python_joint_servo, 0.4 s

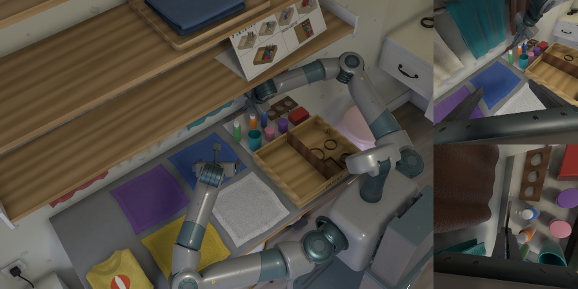R joints 112 22 -99 94 -100 81 -11, 733 -79 120, 52 -5 -85, -85 10 -52, 5. L joints 105 69 -67 126 -77 72 -161, 532 244 230, 51 -50 -70, -70 -71 0, 128. Torso joints 550. Base. Camera -301 830 1588, 52 -36 -78, -65 -75 -8
right.servo_j([1.962, 0.390, -1.728, 1.641, -1.751, 1.415, -0.190])
right.gripper.move(0.005)
left.servo_j([1.840, 1.202, -1.167, 2.196, -1.338, 1.262, -2.808])
left.gripper.move(0.128)
torso.move(0.550)
base.move(0.000, 0.000, 0.000)

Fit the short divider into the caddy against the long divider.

right.servo_j([2.022, 0.419, -1.760, 1.859, -1.974, 1.434, 0.023])
right.gripper.move(0.000)
